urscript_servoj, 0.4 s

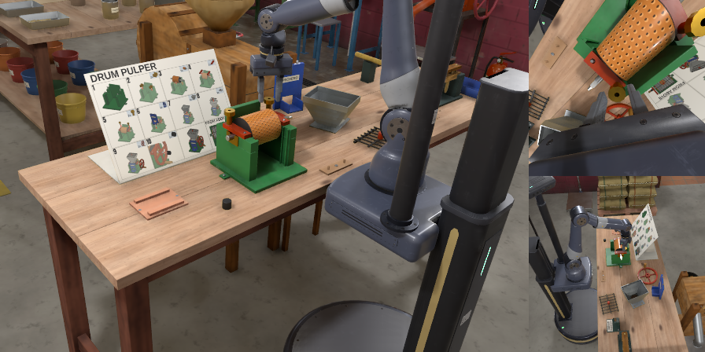R joints -16 23 91 0 67 -136, 449 110 187, -1 -1 -100, 47 88 -1, 39. Torso joints 531. Base. Camera -574 1117 775, 61 -60 -51, -68 -74 6
servoj([-0.2792, 0.3933, 1.5969, -0.0065, 1.1616, -2.3696])
rq_move(164)
set_torso([0.531])
set_base([0.000, 0.000, 0.0000])

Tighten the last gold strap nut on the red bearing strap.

servoj([-0.2800, 0.3933, 1.5973, -0.0068, 1.1585, -2.3678])
rq_move(255)
set_base([0.000, 0.000, 0.0002])
